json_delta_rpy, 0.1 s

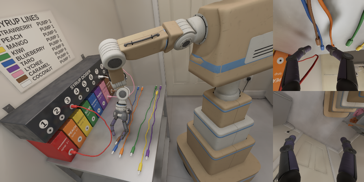R 271 -345 285, 0 0 -100, 0 100 0, 126, tips 0 -74 146, 0 74 147. L -9 688 38, -41 43 -80, -72 -69 0, 42, tips 0 30 146, 0 -29 147. Base. Camera -477 569 609, 82 -8 -57, -25 -94 -22

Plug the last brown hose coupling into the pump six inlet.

{"right": {"position": {"x": -0.4, "y": -0.1, "z": 0.1}}, "left": {"position": {"x": 0.5, "y": -0.4, "z": -3.5}, "rotation": {"roll": -1.7, "pitch": 2.0, "yaw": 0.0}, "grip": 0.23, "thumb": {"thumb_x": 0.0, "thumb_y": -9.2, "thumb_z": 0.0}, "index": {"index_x": 0.0, "index_y": 10.1, "index_z": 0.1}}}
